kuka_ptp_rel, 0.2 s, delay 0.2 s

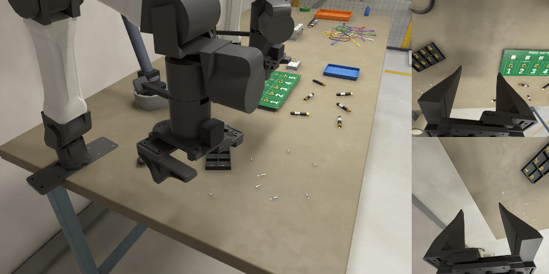R joints 6 13 93 74 92 10, 347 -266 110, 1 -3 -100, 6 100 -3, 75. L joints 42 17 88 78 91 43, 265 76 110, -3 5 -100, 0 100 5, 75. Camera 633 -536 436, -51 64 -57, 79 62 -2

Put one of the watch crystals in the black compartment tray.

R: PTP_REL {A1 0.91, A2 0.19, A3 -0.20, A4 0.00, A5 0.00, A6 -1.17}
R: GRIP(55.1)
L: PTP_REL {A1 -1.13, A2 -1.14, A3 1.84, A4 -0.50, A5 0.00, A6 -1.27}
